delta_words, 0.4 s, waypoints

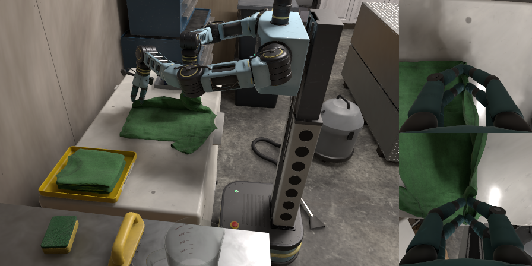R -36 665 1207, -1 99 -14, 16 14 98, 0, tips 18 -6 131, 19 9 132, -19 5 132, -19 -10 131. L -265 714 1239, -26 97 3, 9 -1 100, 0, tips 19 2 131, 19 -7 132, -19 -9 128, -19 7 128. Base. Camera 764, 1 59 81, 100 -1 0

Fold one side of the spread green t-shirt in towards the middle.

R left 3 down 11 near 39 tipnear 4 cw 12 tipright 2 open 1t500529480i500458467m500461466r500541469 L left 1 down 3 near 14 ccw 1 open 1t500473481i500542466m500532478r500468477
